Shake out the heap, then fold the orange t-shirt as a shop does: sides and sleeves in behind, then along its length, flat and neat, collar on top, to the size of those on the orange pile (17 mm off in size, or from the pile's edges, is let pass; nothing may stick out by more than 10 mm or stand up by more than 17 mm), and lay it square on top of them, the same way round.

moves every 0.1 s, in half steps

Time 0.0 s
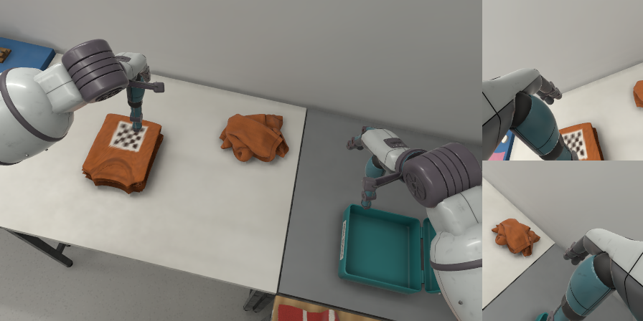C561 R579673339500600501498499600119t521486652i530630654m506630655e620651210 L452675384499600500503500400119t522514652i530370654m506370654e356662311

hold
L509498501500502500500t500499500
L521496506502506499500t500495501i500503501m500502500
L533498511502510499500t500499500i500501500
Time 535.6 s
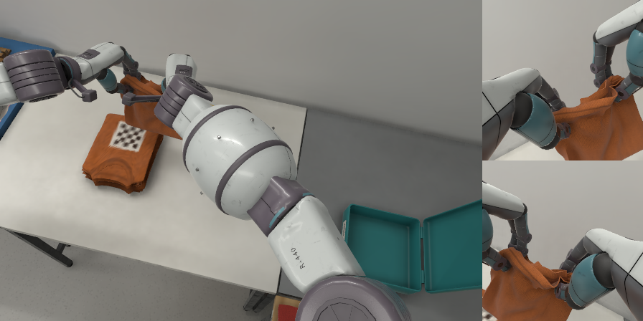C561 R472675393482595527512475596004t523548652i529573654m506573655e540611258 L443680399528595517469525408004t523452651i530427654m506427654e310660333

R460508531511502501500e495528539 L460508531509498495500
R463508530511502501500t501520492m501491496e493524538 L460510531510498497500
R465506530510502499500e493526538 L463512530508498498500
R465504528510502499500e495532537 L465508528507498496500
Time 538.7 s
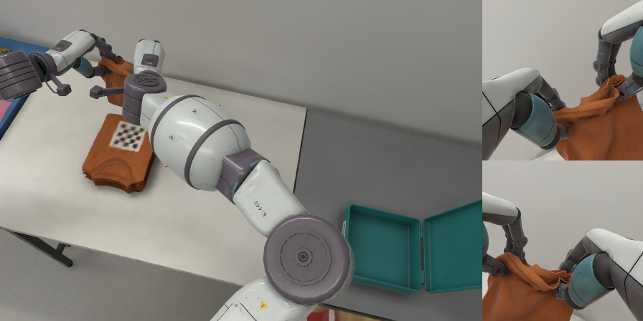C561 R453682414484588544515458589004t523549652i530573655m506573654e534628280 L424688421534588533475542413004t523451651i530427654m506427654e297671328

R499510511 L499510511504500499500
R498512507504500499500 L498512507504500499500
R499512503504500501500 L499512503
R499514498 L500512500504500499500
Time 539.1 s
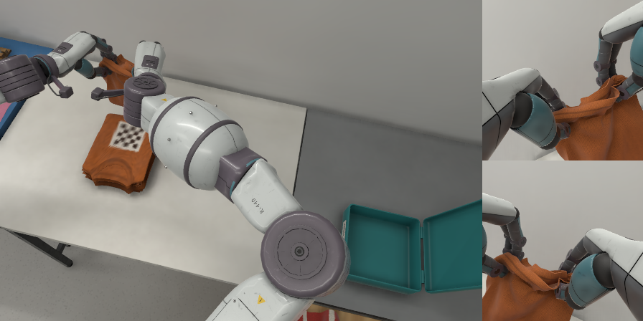C561 R452685416485587547516455588004t523549652i530573655m506573654e533630282 L424690422534587535475544414004t523451651i530427654m506427654e297673328

R501512496 L501512496
R498512494502500499500 L498514492502498499500
R498512492504500499500 L497514490502498499500
R497512490 L497514490502500499500
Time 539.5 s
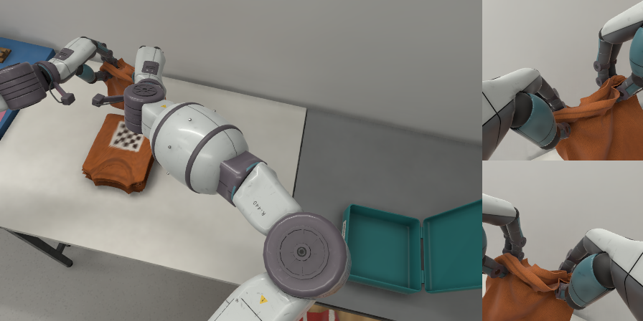C561 R452687415485586548516454587004t523549652i530573655m506573654e534632282 L423693421535586537476546415004t523451651i530427654m506427654e296676328

R498512488503502501500 L497510490502500499500
R498510488 L496508489502500499500
R497508484502500499500 L497508484502500499500
R495504476 L496506480502500499500
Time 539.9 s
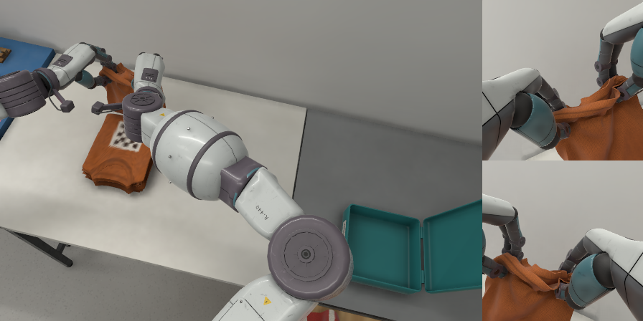C561 R452690412485586550516453587004t523549652i530573655m506573655e536634281 L423695418535585538476548415004t523451651i530427654m506427654e294678327

R493504471504500499500 L494504473502500499500e482502491
R491504465 L492504467502500499500e480502489
R492504461 L491504465502498499500e477504488
R491502459502502499500 L491504463502498499500
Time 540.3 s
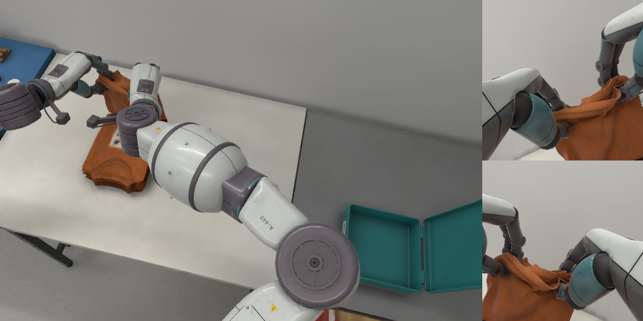C561 R450690406486585551516451586004t523549651i530573655m506573655e539635278 L421696413535585540477549416004t523451651i530427654m506427654e290679324

R489504457 L493504463
R489508459502500499500 L491506465502500499500
R491510463 L492506467
R491514465502500499500 L494510468502500499500
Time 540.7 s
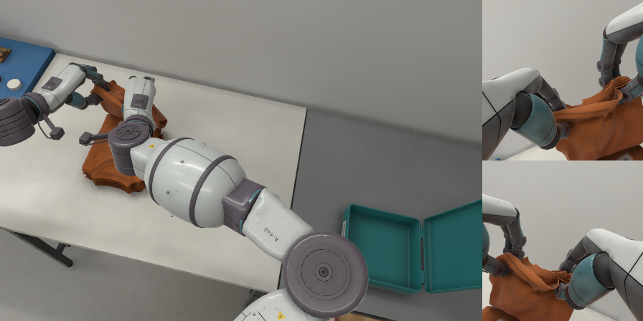C561 R448692396486584553517449585004t523549651i530573655m506573655e542636276 L419697404536584541478551417004t523451651i530427654m506427654e285681322

R493516464 L492514469e484506488
R493520463 L492518469502500499500e481506487
R491520465503500501500 L492516469
R492522467 L493520471502500499500
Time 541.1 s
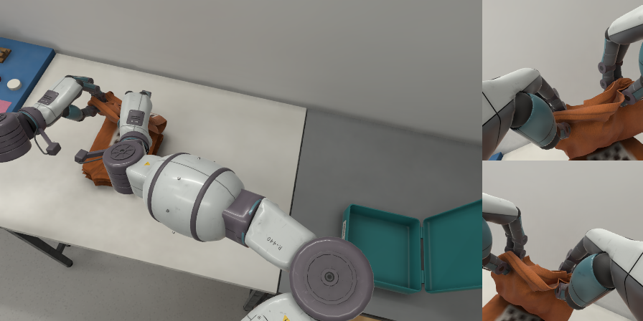C561 R446696388486583554517448584004t523549651i530573655m506573655e544638274 L418701397536583543478552418004t523451651i530427654m506427654e282683319

R493522471502502499500 L494518475
R494522473 L495518476502500499500
R492520475502500499500 L496518480
R495520478 L496518480501500497500
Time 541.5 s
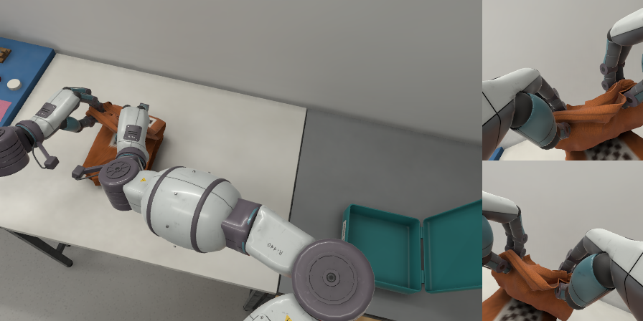C561 R445700382487582556517446583004t523549651i530573655m506573655e545640274 L417705392537582544478553418004t523451651i530427654m506427654e279686317

R496522480502500499500 L497518482501498497500
R497522482 L497518482502498499500e492506494
R497522482502500499500 L497520484
R497520484 L496518487502500499500
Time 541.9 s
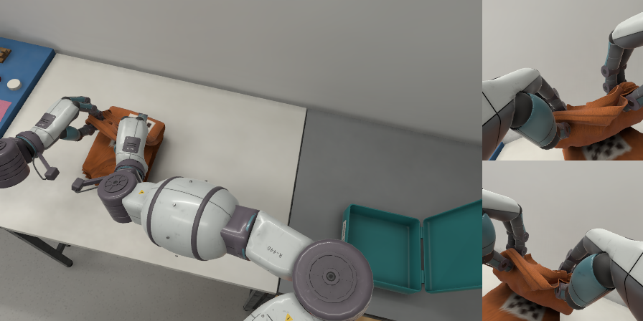C561 R444705378487581557517445582004t523549651i530573655m506573655e546643275 L416708388537581545480555419004t523451651i530427654m506427654e278688316

R498518486 L498518488
R496518487502500499500 L499516490502500499500
R496516489 L498512492
R500512492 L498510492
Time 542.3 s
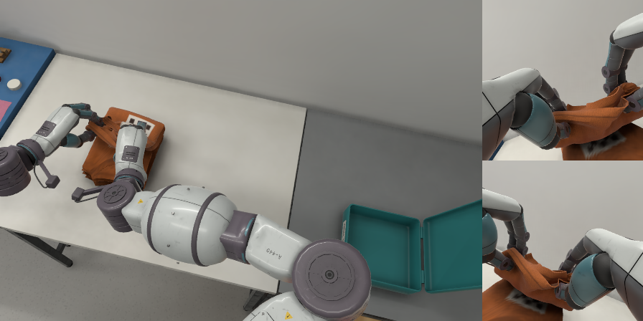C561 R443709375487581558517444581004t523549651i530573655m506573655e546646275 L415712386537580546480556419004t523451651i530427654m506427654e277691315

hold
R500502500501502502500 L499502498
R500500500
R500500500500500500500
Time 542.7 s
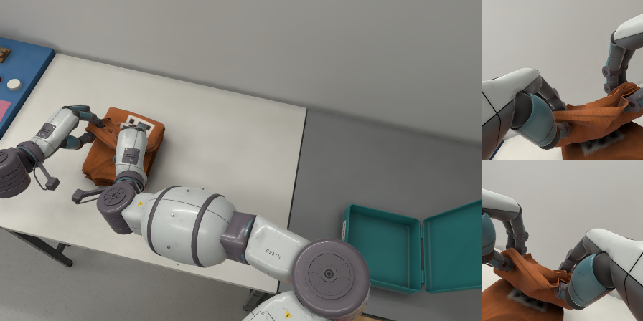C561 R443709375487580558518444581004t523549651i530573655m506573655e546646275 L415712385537580546480556420004t523451651i530427654m506427654e276692314

hold
hold
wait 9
R499504498502500499500 L499504498
R499508496 L499506496502500499500
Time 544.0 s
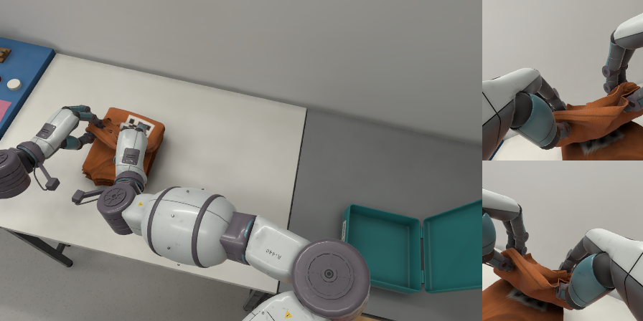C561 R443710374487580559518444581004t523549651i530573655m506573655e546647275 L415713385537580546480556420004t523451651i530427654m506427654e276692314

R498512494 L498510494
R498514492 L498512492
R498516492502500499500 L496514493502498499500
R498518492 L496514493
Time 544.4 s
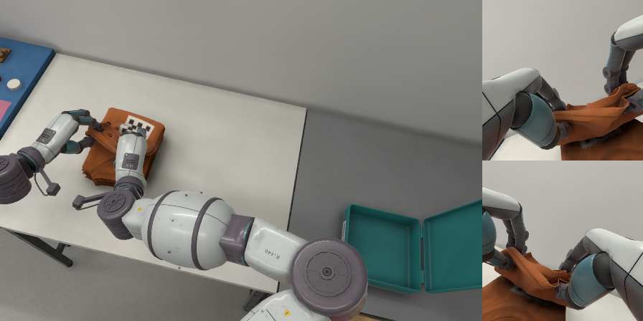C561 R443712373487580559517443580004t523549651i530573655m506573655e546648276 L415715384538580548480557420004t523451651i530427654m506427654e276694313

R498518492502502499500 L497514490
R496516493 L497514490502500499500e496506495
R496516493502500499500 L497514490e492504494
R498518492 L497514490502500499500e496506495
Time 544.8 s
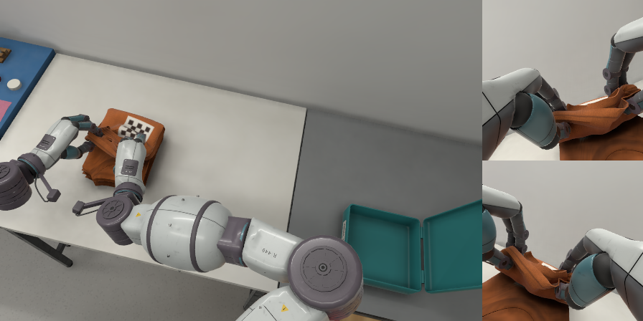C561 R442716372488579560518442580004t523549651i530573655m506573655e546651278 L414718382538579549481558421004t523451651i530427654m506427654e275696312

R498516492503500501500 L498512492
R498512494 L498510494
R498512494 L499508496
R499510496 L499508496
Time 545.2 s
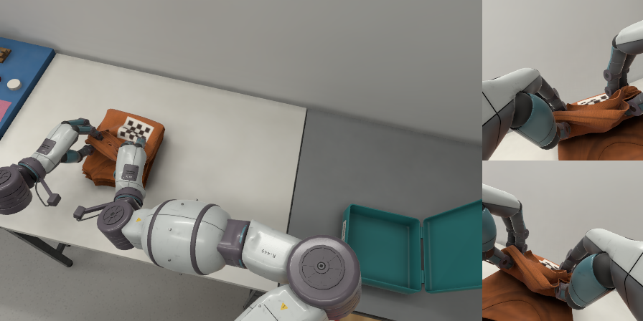C561 R442719370487578561518441579004t523549651i530573655m506573655e546653278 L414721380538578549481558421004t523451651i530427654m506427654e274697311

hold
hold
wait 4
R499502504
R500502506 L498502501
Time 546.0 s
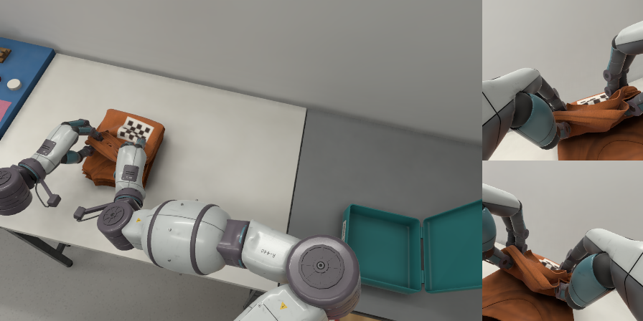C561 R442720370487578561518441579004t523549651i530573655m506573655e546654279 L414721380538579549481558421004t523451651i530427654m506427654e274697311

R500502506
R500502506 L499502503
R500502508 L499502503502500499500
R500504508 L499502503
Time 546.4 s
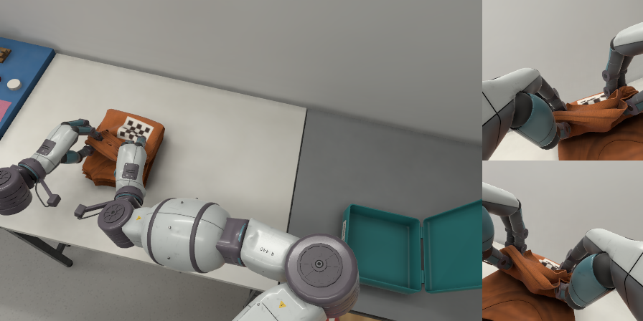C561 R441720371487578561518441579004t523549651i530573655m506573655e545654279 L413721380538578549481559421004t523451651i530427654m506427654e274698311

R500504508
R500502506 L499502503
R499500504
hold
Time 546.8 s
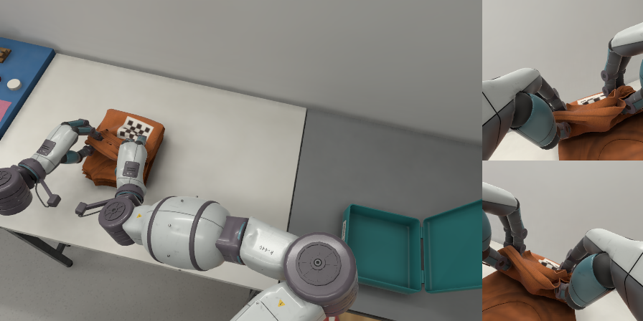C561 R441721373487578561518441579004t523549651i530573655m506573655e545654280 L413722381538578550481559422004t523451651i530427654m506427654e274698311

R501502502 L498500501
hold
hold
hold
R501494502 L501496502
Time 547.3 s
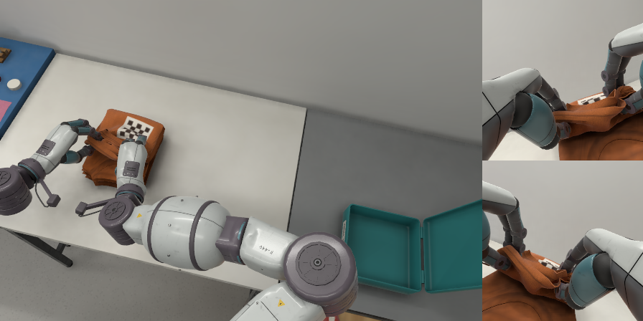C561 R442721373487578561518441579004t523549651i530573655m506573655e545654280 L413722381538578550481559422004t523451651i530427654m506427654e274698311

R501488504 L502488506498500501500
R504480505 L504482507
R504476507497500499500 L505480509498500501500
R504474507 L505476509498500501500
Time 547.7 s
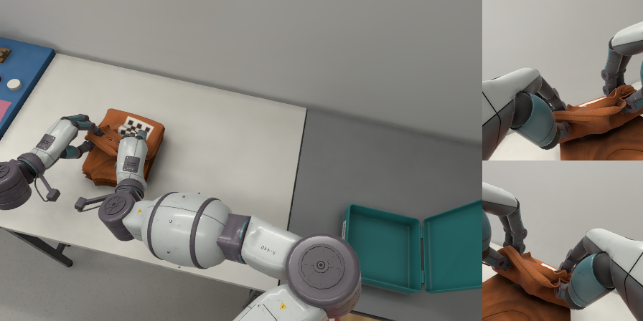C561 R442716374488579560518442580004t523549651i530573655m506573655e545651279 L414718383538579548481558421004t523451651i530427654m506427654e274696312

R504470507498500501500 L505474511498500501500e505476511
R505470509496500501500 L505474511498500501500
R505470511 L506472513496500501500
R506470513498498501500 L505472515496502501500
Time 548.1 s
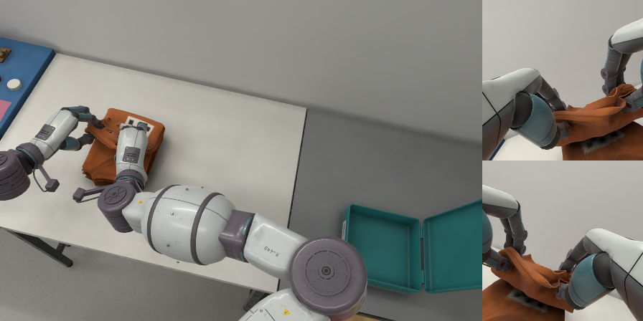C561 R443711376487580559518444581004t523549651i530573655m506573655e545647277 L415713385537580547481556420004t523451651i530427654m506427654e276692314

R505472517496498499500 L505472517496502501500
R507470521496500499500 L506472519496500501500
R508468525496500501500 L507470523496500501500
R509468529496500501500 L508470527497502503500
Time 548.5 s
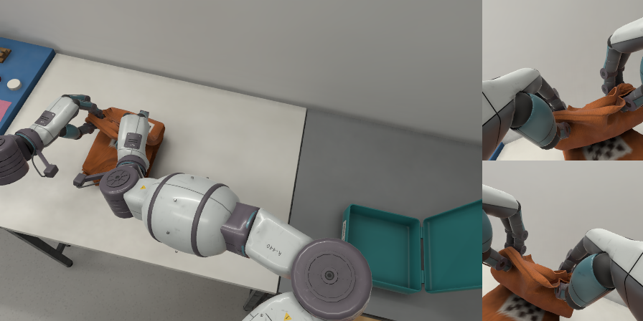C561 R445703381486582556517447583004t523549651i530573655m506573655e545643275 L416706390537582544479553418004t523451651i530427654m506427654e278688316

R510468531496498499500 L508470527497502503500e514470512
R510468531496498499500e495484497 L507470529496500501500
R510468531496500501500 L509470529496500501500
R510472532496500501500 L511472530496502501500
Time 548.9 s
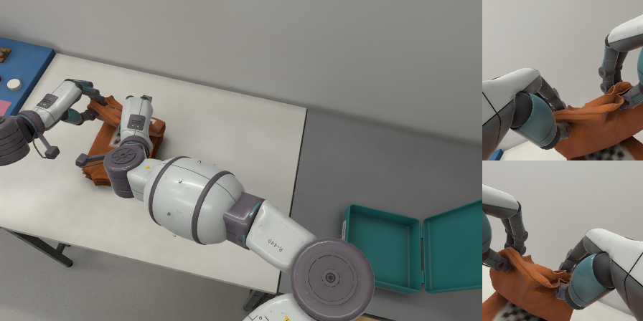C561 R447697388486584553517450585004t523549651i530573655m506573655e544638274 L418700396536584541478550417004t523451651i530427654m506427654e282682319

R509470537496498501500 L509470535496502501500
R511468541 L509468537496500501500
R513468542497500499500 L511468536496500501500e524474516
R513472542496500499500 L510470539e519474513
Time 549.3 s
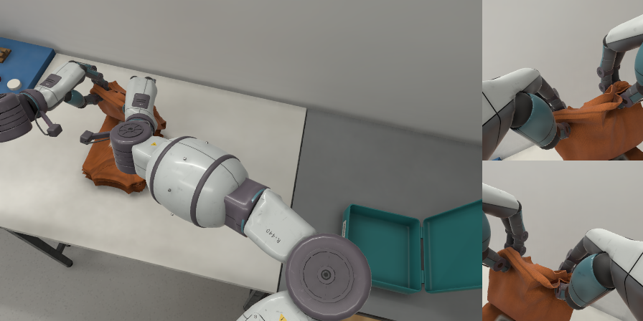C561 R449690397486586550516452586004t523549651i530573655m506573655e542634275 L420693404535586538476547415004t523451651i530428654m506427654e286677323

R511472541 L510472539498500501500
R509478537498500501500 L511480536
R511486534 L510486532498500501500
R510494531498500501500 L509492529
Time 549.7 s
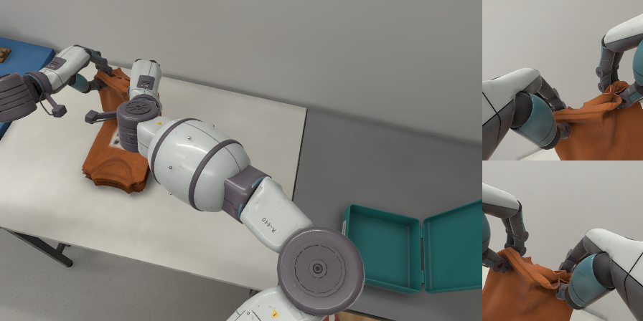C561 R451687404485586548516454587004t523549651i530573655m506573655e539631277 L423690411535586536476546414004t523451651i530428654m506427654e291674325

R509498529 L506494527500500500500
R508498527 L506496525500500500500
R508500525 L508496525
R508498525500500500500 L508498525500500500500e517488507
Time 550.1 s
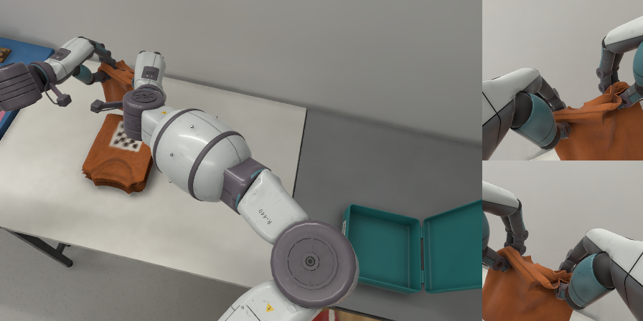C561 R453686410485587547516455588004t523549651i530573655m506573654e537631279 L424689417535587536476545414004t523451651i530428654m506427654e295674327

R507500523 L505498524e514488506
R507498521 L504498520500500500500e510498505
R505502515500500500500 L505502515
R504498511 L504500511
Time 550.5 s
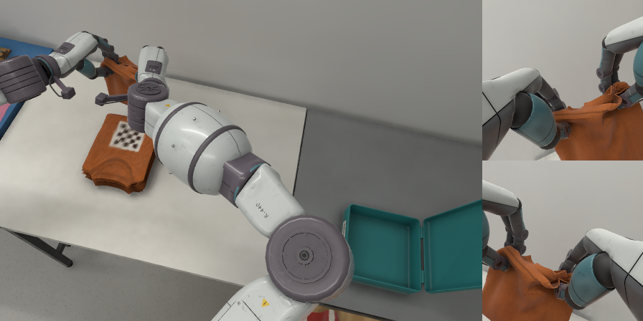C561 R454686414485587547516455588004t523549652i530573655m506573654e535631281 L425689421534587535476545414004t523451651i530428654m506427654e298673329

R502498508 L502498506500500500500
R501502502 L500502500
R499508498 L499506498
R499514496502500499500 L497514497502500499500
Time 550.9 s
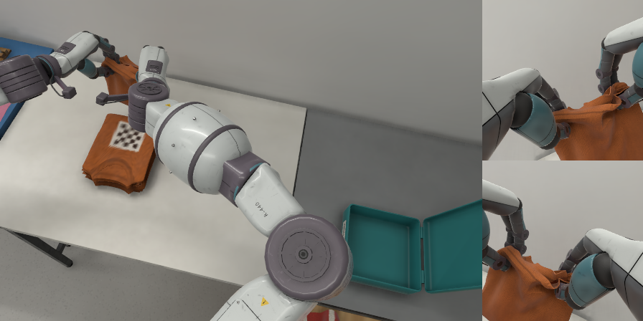C561 R454687415485587547516455588004t523549652i530573655m506573654e535632281 L426689421534587535475545414004t523451651i530428654m506427654e298673329

R498518494 L498518494
R498520492502500499500 L498520494504500499500
R498520492504500501500 L500520492
R500518494 L498520494
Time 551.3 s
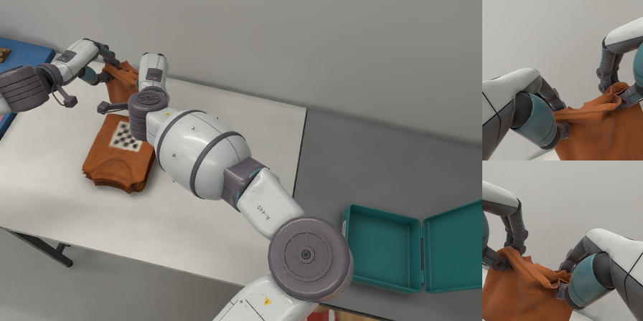C561 R454692414485586549516453587004t523549651i530573655m506573654e536635281 L425694420535586537476547415004t523451651i530428654m506427654e297676328

R500514494 L500514494502500499500
R496508487502500499500 L498508486
R493506477 L493504477502498499500e485500492
R490502469502502499500 L491502471
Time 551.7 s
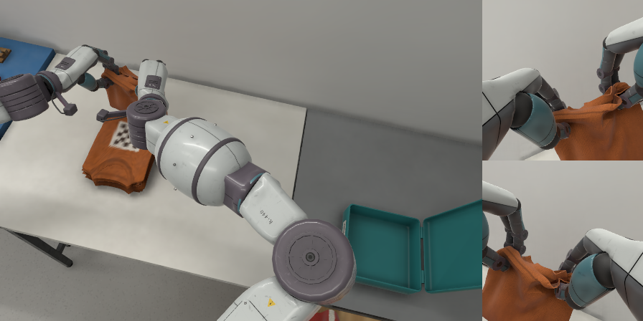C561 R453693410485585550516452586004t523549651i530573655m506573655e538636281 L424695417535585539477548416004t523451651i530428654m506427654e295678327

R491502463 L491504465502500499500
R491504463502500499500 L491506463
R491506463502500499500 L489506464502500499500
R488508462502500499500 L489504464e477504486
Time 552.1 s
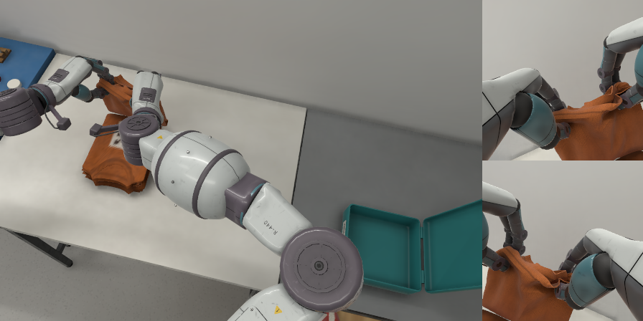C561 R451694402486584552516450585004t523549651i530573655m506573655e540637278 L422697409535584540477550416004t523451651i530428654m506427654e290680325

R489508464 L491506465502500499500e479504488
R489508466502500499500 L491508465501500497500e479506488
R492512467 L490512468502500499500e479510488
R490516468502500499500 L490514469502500499500e484510488
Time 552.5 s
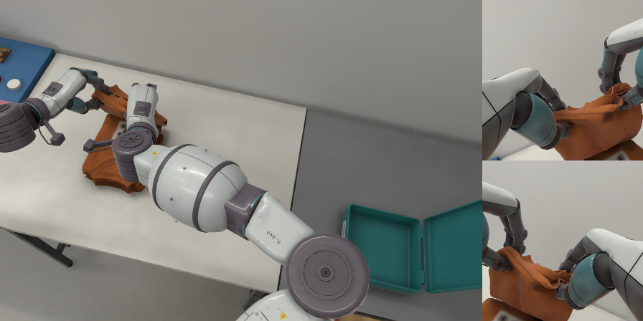C561 R449696394486583553516449584004t523549651i530573655m506573655e543638276 L420699401536583542478551417004t523451651i530428654m506427654e285681322

R490516468 L490516469e484510488
R492518467503502501500 L490518469502500499500e484512488
R492520469 L493520471e486514490
R492520473502500499500 L494518475502498499500e489512491
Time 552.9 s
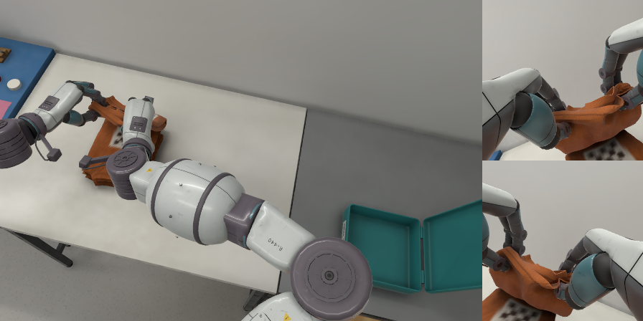C561 R447700387486582555517447583004t523549651i530573655m506573655e545641275 L418702395537582543478553418004t523451651i530428654m506427654e282684319

R491520478 L493518477
R493518479502500499500 L492518480502500499500
R494518481 L494518481
R495518483502500499500 L495518483502500499500
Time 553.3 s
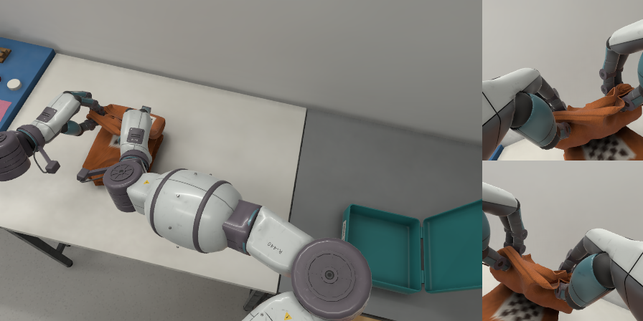C561 R446704384486582556517446583004t523549651i530573655m506573655e545643275 L417706391537582544479554418004t523451651i530428654m506427654e279687317

R495520483 L495518485
R493520483502502499500 L493520485502500499500
R494520487502502499500 L494518487
R495518489502500499500 L496516489502500499500
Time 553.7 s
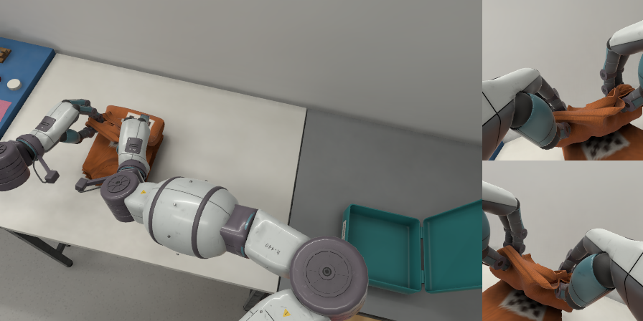C561 R444708380487581557518445582004t523549651i530573655m506573655e545646276 L416710388537581546479555419004t523451651i530428654m506427654e277690315

R496516489 L496516489
R499512490502500499500 L497514490e494504495
R498510492 L498508494501498497500e495500497
L499504496e499502498
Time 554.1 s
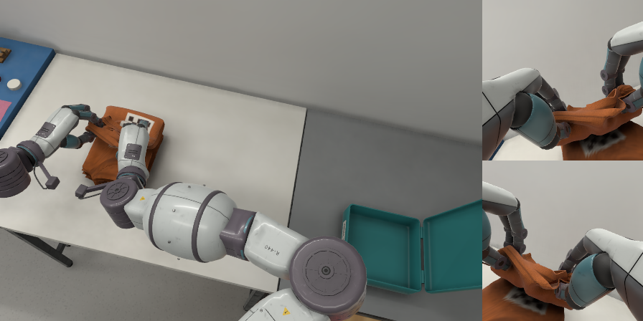C561 R444711378487580558517444581004t523549651i530573655m506573655e546648277 L415712386538580547480556420004t523451651i530427654m506427654e276692314

L499502498500500500500
R500500500
hold
hold
R499504498 L499504498
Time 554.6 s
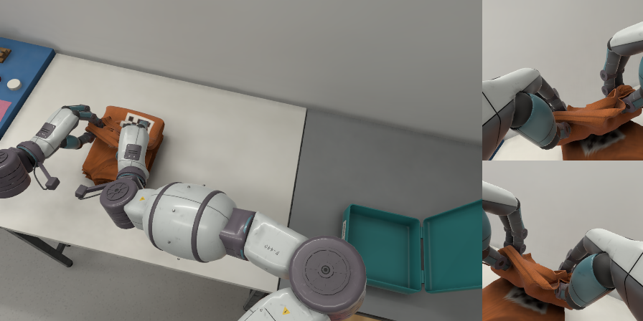C561 R444711378487580558517444581004t523549651i530573655m506573655e545648277 L415713386538580547480556420004t523451651i530427654m506427654e276692314

R499508496503500501500e503514501 L499508496
R498510494e504516501 L498510494502500499500
R500512492e501514502 L498512492
R497512490 L497512490
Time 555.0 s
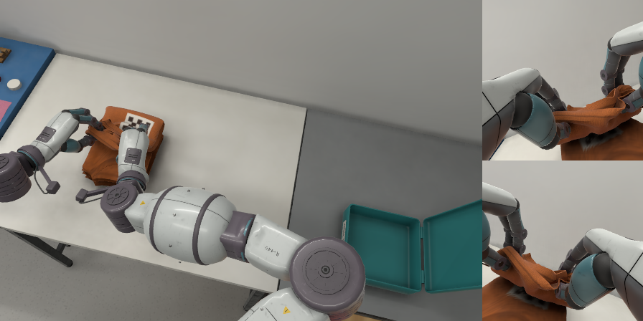C561 R443714377487580559518443581004t523549651i530573655m506573655e546650277 L415715384538580547480557420004t523451651i530427654m506427654e276693313

R497514490502500499500 L495514491
R498516492 L495514491502498499500
R498518492502502499500 L497516490
R498516492 L499516490502500499500
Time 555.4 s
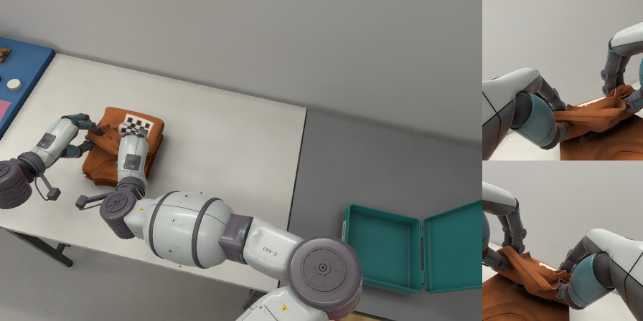C561 R443717375488579560518442580004t523549651i530573655m506573655e546653278 L414718382538579548481558420004t523451651i530427654m506427654e275696312

R497514490502500499500 L498514492
R498512492 L498512492502500499500
R498512492 L498510492
R498510494 L498510494
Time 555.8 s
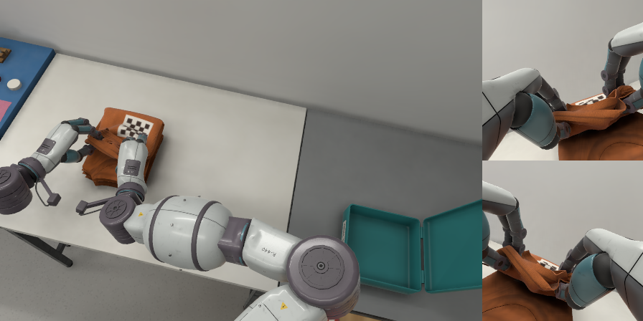C561 R442720373488579561518442579004t523549651i530573655m506573655e546655279 L413721381538578549481559421004t523451651i530427654m506427654e274698311

R499508496 L499508496
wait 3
Rt501518494i500484494 Lt501485495i499512496m500505498
Rt500509498i500490497m501495498 Lt501488497i499510497m500504499
Rt499496501i500499499m500501500 Lt500490497i499509497m500503498
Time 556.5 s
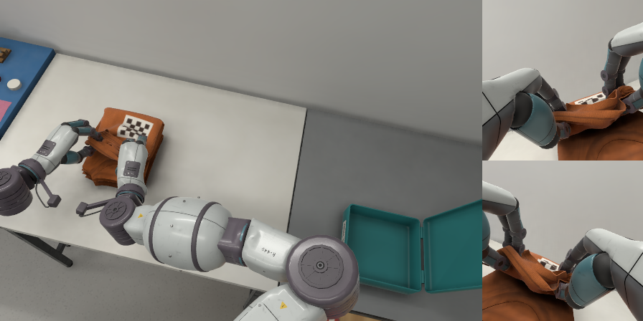C561 R442720373488579561518442579005t523548652i530573655m506573655e546655279 L413722380538578549481559421004t522451652i530427654m506426654e274699311

Rt498492502i499502500m500502500 Lt500497499i500505498m500501499
Rt498492501m500502500 Lt499505501i500499500m500499500
Ri500502500m500502500 Lt499507501i500498500m500499500
Rt499497500m500501500 Lt500507501i500497500m500499500
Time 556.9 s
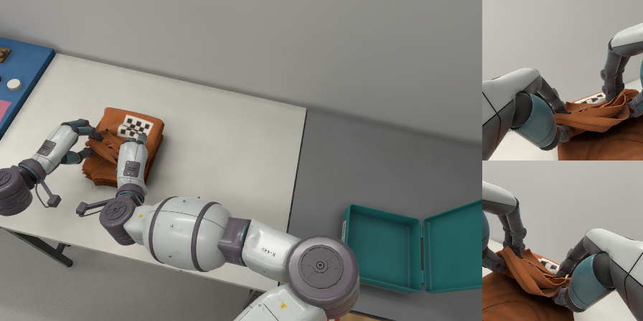C561 R442720373488579561518442579015t521540654i529575655m506575655e546655279 L413721380538578549481559421011t521456653i530426654m505425654e274699311

Rt500499500
Ri500502500m500501500 Lt500505500i500497500m500498500
R499500498 L499498498t500503500
R499498498t500498500i500503500m500503500 Lt500503500i500497500m500496500
